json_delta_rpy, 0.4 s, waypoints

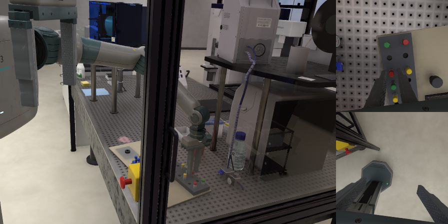R 358 -220 1446, 0 0 -100, 0 -100 0, 128. L 625 447 923, 0 0 -100, -74 -67 0, 25. Base. Camera 623 -692 1597, -10 93 -34, 99 14 7

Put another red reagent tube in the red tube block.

{"right": {"position": {"x": -0.2, "y": 0.5, "z": 0.3}}, "left": {"position": {"x": 0.6, "y": 0.2, "z": -3.6}, "rotation": {"roll": 0.1, "pitch": -0.5, "yaw": 0.4}}, "base": {"forward": 0.6, "left": -0.2, "turn_left": 0.0}}
